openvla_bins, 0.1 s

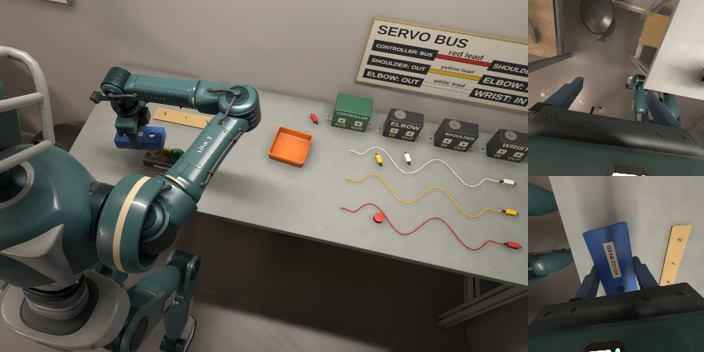R -342 -111 1104, -2 49 87, 6 -87 49, 55. L -752 -247 1007, -1 50 87, 97 22 -11, 110. Base. Camera 1031, 1 -50 -87

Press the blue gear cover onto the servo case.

140 133 129 128 129 133 105 128 128 128 128 128 128 255 128 128 128
